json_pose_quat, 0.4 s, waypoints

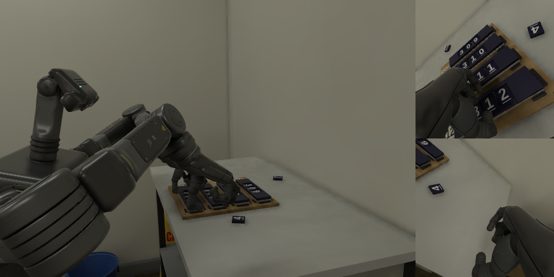R 489 -149 118, 0 0 -100, 98 20 0, 27, tips 16 17 107, 16 75 108, 7 44 74, -10 41 66, -21 39 59. L 443 187 34, 0 0 -100, -98 -17 0, 22, tips 17 -22 106, 17 -73 108, 6 -44 74, -10 -40 66, -21 -39 59. Base. Camera 425 -807 404, 8 98 -19, 100 -9 -3
{"right": {"position": [0.489, -0.149, 0.118], "rotation": [0.001, -0.633, -0.774, 0.001], "gripper": 0.027, "thumb": [0.016, 0.017, 0.107], "index": [0.016, 0.075, 0.108], "middle": [0.007, 0.044, 0.074], "ring": [-0.010, 0.041, 0.066], "little": [-0.021, 0.039, 0.059]}, "left": {"position": [0.443, 0.187, 0.034], "rotation": [0.002, -0.766, 0.643, 0.001], "gripper": 0.022, "thumb": [0.017, -0.022, 0.106], "index": [0.017, -0.073, 0.108], "middle": [0.006, -0.044, 0.074], "ring": [-0.010, -0.040, 0.066], "little": [-0.021, -0.039, 0.059]}, "base": [0.000, 0.000, 0.000]}

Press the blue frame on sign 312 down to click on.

{"right": {"position": [0.489, -0.150, 0.118], "rotation": [-0.001, -0.633, -0.774, 0.003], "thumb": [0.016, 0.018, 0.107], "middle": [0.007, 0.044, 0.072], "ring": [-0.010, 0.040, 0.065]}, "left": {"position": [0.443, 0.187, 0.031], "rotation": [0.004, -0.765, 0.644, 0.003], "gripper": 0.019, "thumb": [0.017, -0.023, 0.106], "index": [0.017, -0.070, 0.107], "middle": [0.006, -0.044, 0.073], "ring": [-0.010, -0.040, 0.065], "little": [-0.021, -0.039, 0.060]}}
